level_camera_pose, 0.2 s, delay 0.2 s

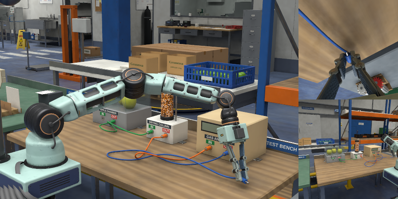R 334 604 1408, 18 91 -38, 91 0 42, 14. Base. Camera 651, 0 22 97, 100 0 0
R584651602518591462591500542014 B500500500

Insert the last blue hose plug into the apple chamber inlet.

R584643602517591462591500542000
